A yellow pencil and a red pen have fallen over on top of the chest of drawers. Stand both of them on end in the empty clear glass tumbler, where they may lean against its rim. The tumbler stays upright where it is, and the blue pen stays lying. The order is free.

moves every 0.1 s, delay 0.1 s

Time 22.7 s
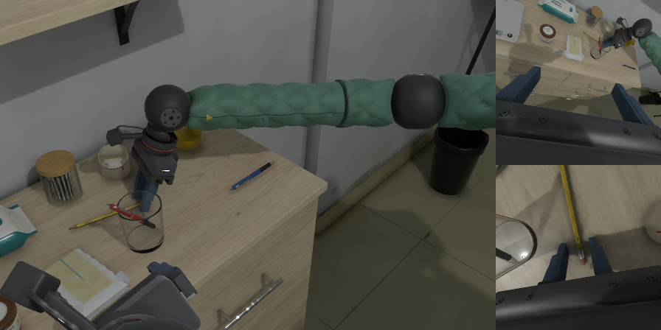C538 R443679438467593481450500587029e586637471 L464603319462561569574475562110e554652217

hold
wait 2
R502497500
R502491500
R502483500
R502473500
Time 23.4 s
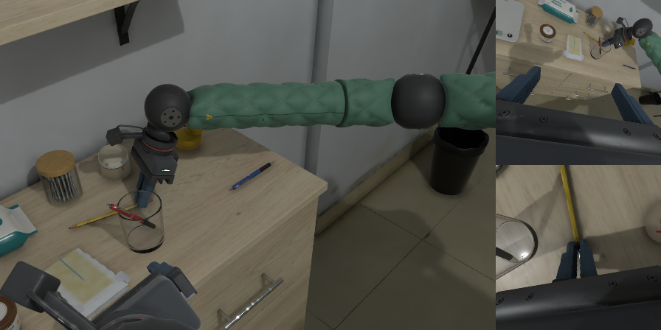C538 R443678438467593481450500587006e586636471 L464603319462561569574475562110e554652217

R501469500
R501477500
hold
hold
hold
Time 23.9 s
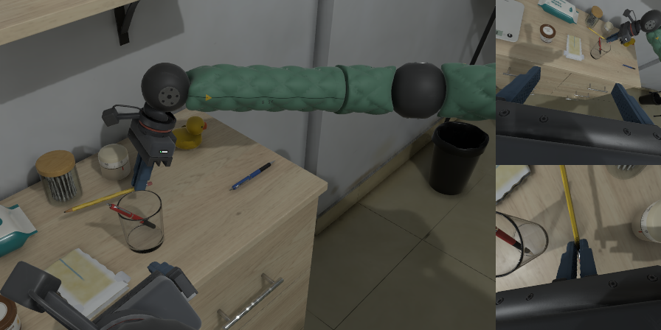C538 R443668438467593481450500587006e585631472 L464603319462561570574475562110e554652217

R499495504504496501500
R497492508508492502500
R495490510512490502500
R494489510513489502500
R493486510514488503500
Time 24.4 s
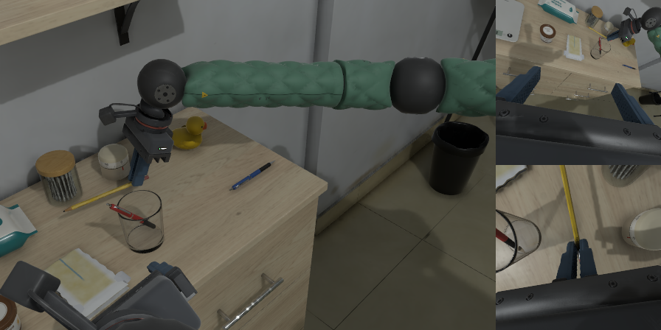C538 R440665442467594489441488579006e583625471 L464603319462561569574475562110e554652217

R493485510514487503500
R493484509514487503500
R493483508514488503500
R494482507514488503500
R494481505514488503500
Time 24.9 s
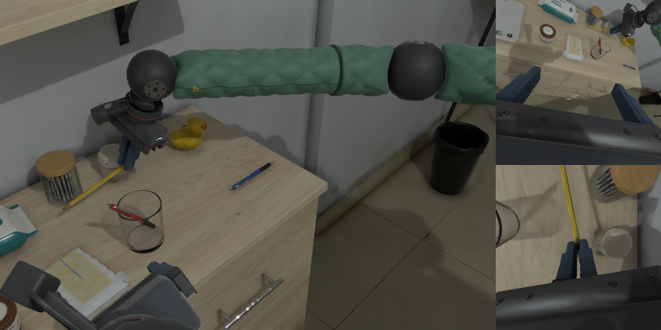C538 R436658447463593506425466558006e581616469 L464603319462561569574475562110e554652217

R494480504514488503500
R495480503514488502500e492489484
R496480503514488502500
R496480501514487503500
R497479500514487503500
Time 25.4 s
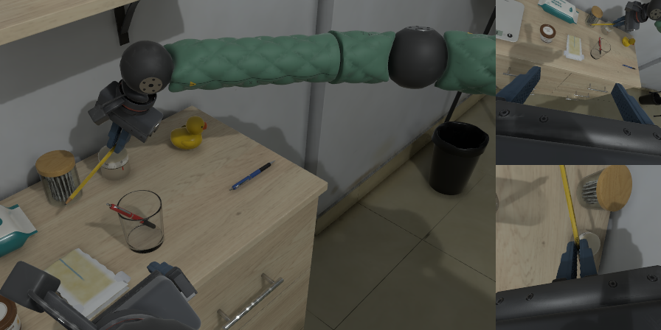C538 R432648449456587520417451527006e580609469 L464603319462561570574475562110e554652217

R498479499513488503500
R498478498514488503500
R499479496514487502500
R501479494514487502500
R502481493513488503500
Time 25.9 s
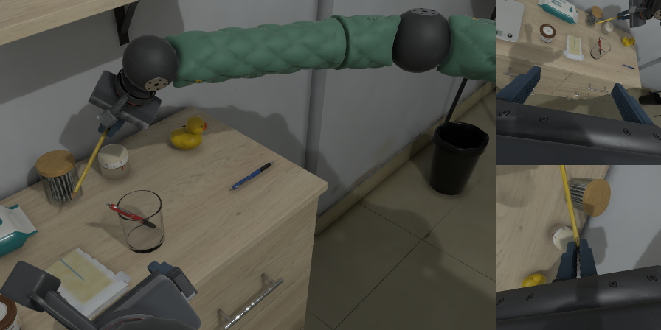C538 R430639448446579530417445497006e581602471 L464603319462561569574475562110e554652217

R502480493513488503500
R503481492514488502500
R505482491514488503500
R506482489514487503500
R507482489513487502500
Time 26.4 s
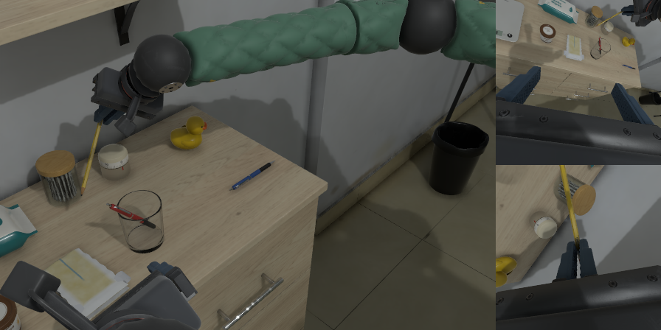C538 R431629443435568535424446464006e583595476 L464603319462561570574475562110e554652217

R507483488513488502500e502495501
R509485487513488503500
R510486485514487503500
R511486486514487503500
R512487485514488503500
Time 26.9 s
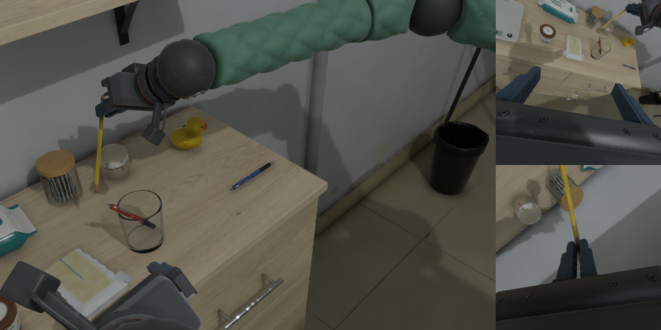C538 R434622437424555534439456434006e587589481 L464603319462561570574475562110e554652217

R514489485514488502500
R515489484514488502500
R516491484514487502500
R516493483513488503500
R517495485512489503500
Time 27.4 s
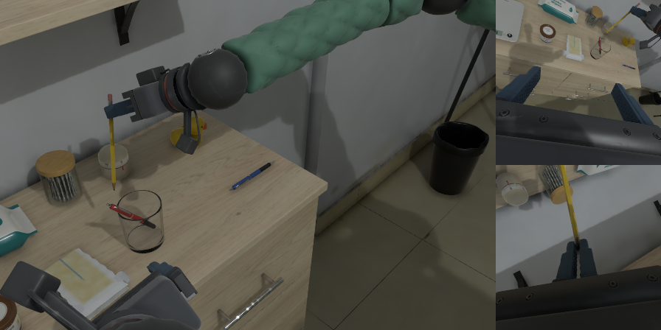C538 R441617428414543528459474413006e591581487 L464603319462561570574475562110e554652217

R516497486511490502500
R514498488509491501500
R512499490508493501500
R510500493506494501500
R508500494505496501500
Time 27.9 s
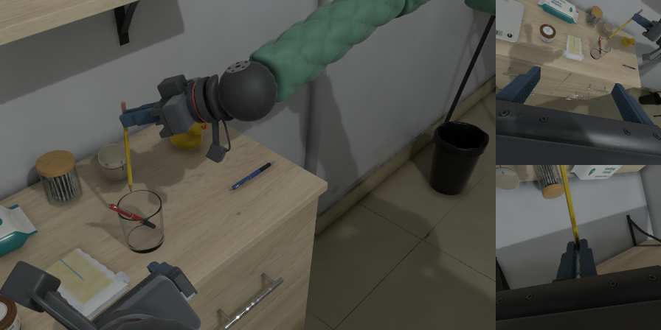C538 R448616421408535520476491403006e595575490 L464603319462561570574475562110e554652217

R505499497
hold
R502498499500499500500
R502498500
hold
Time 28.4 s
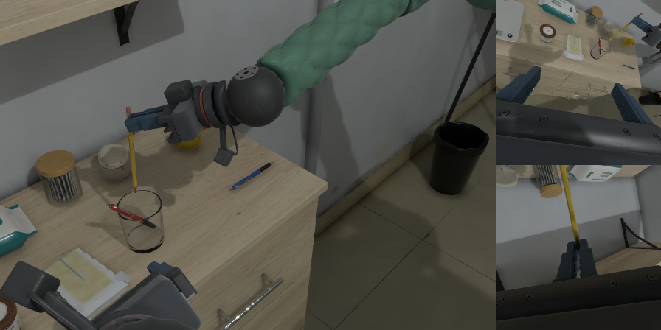C538 R450616419407533518480495402006e596574491 L464603319462561570574475562110e554652217

R501499500
R496507497503500496500
R491516494507500491500
R488522491509500487500
R488525490508500487500
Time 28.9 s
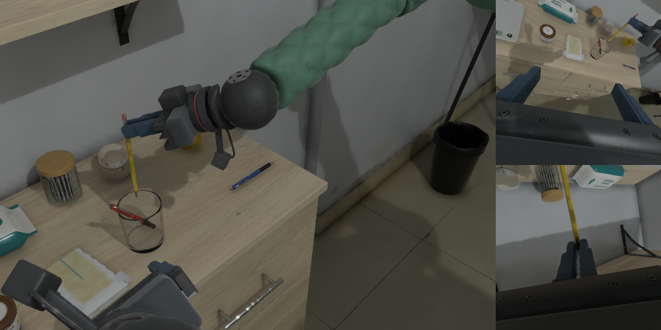C538 R448620418410538519480502402006e593573487 L464603319462561569574475562110e554652217

R489525491508501487500 L502498500
R491523494508501488500
R493521494507500489500
R495519495506500491500
R498516497504500495500
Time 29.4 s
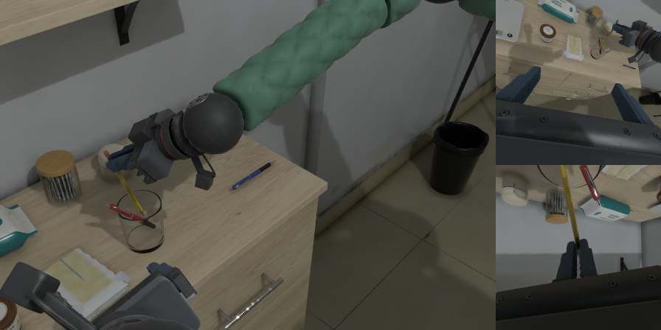C538 R441634414421555526482521404006e585571472 L464603319462561569574475562110e554652217

R500514499501500498500
R502512501
R503508501500500500500 L502498501
hold
R502500500
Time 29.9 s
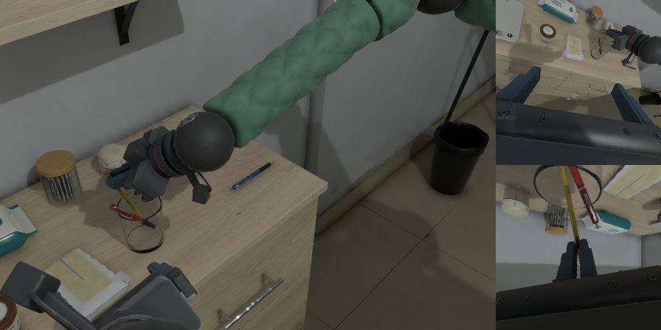C538 R440642413424558528484525405006e582574468 L464603319462561569574475562110e554652217

hold
hold
R502498500500500500519
hold
hold
hold
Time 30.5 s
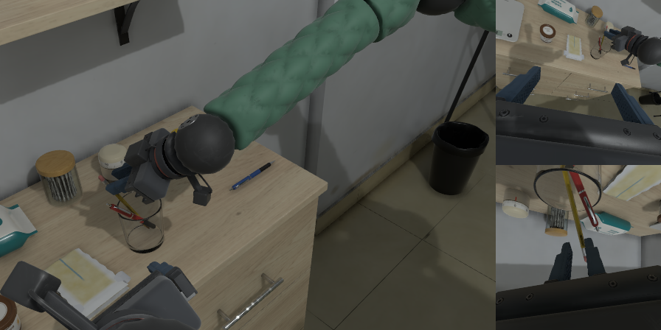C538 R440643413424558528484525405026e582574468 L464603319462561569574475562110e554652217

R504496499
R516489495
R530480491500500500503
R542476488
R548478488500500500510e512484514
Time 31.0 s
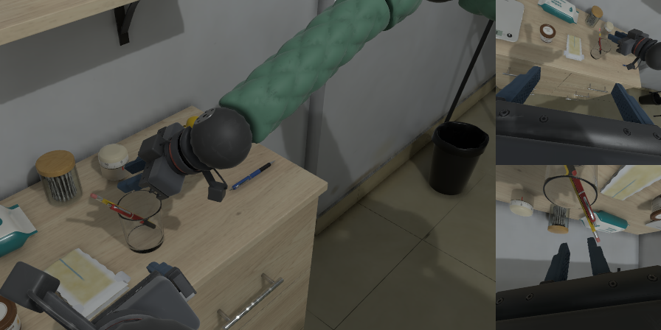C538 R449637410424558528484525405028e585569471 L464603319462561570574475562110e554652217

R549480488
R546484490500500500507
R541487492
R538490492500500500504
R531492494
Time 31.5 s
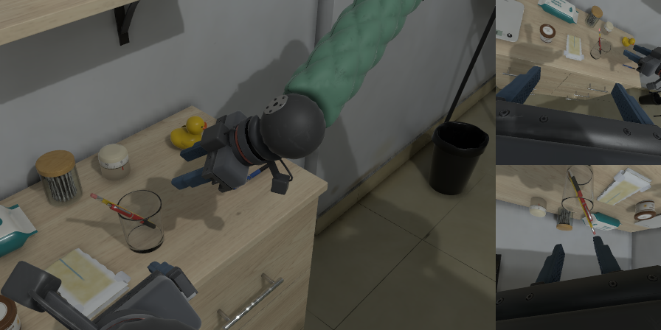C538 R474628405423557528484525405049e595557481 L464603319462561570574475562110e554652217

R524495495
R514497498
R505498500
hold
hold
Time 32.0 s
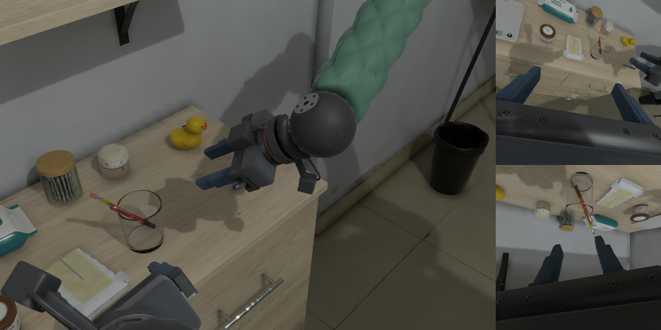C538 R481627403423558528484525405049e597555483 L464603319462561570574475562110e554652217

R502498500
hold
hold
hold
hold
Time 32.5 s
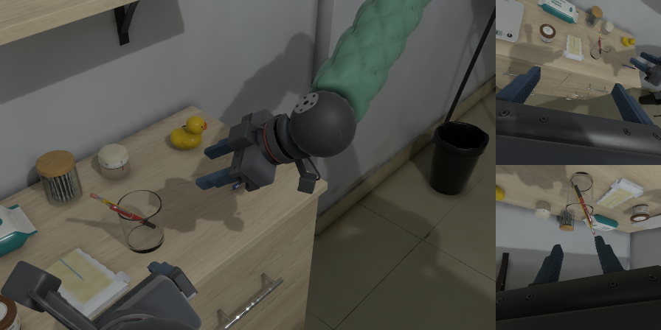C538 R481627403423558528484525405049e597555483 L464603319462561569574475562110e554652217

hold
hold
hold
hold
hold
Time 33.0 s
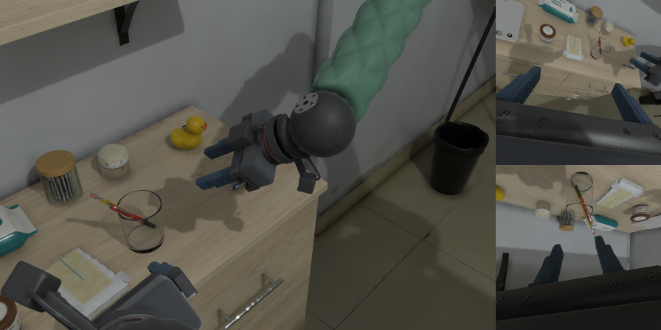C538 R481627403423558528484525405049e597555483 L464603319462561569574475562110e554652217

done
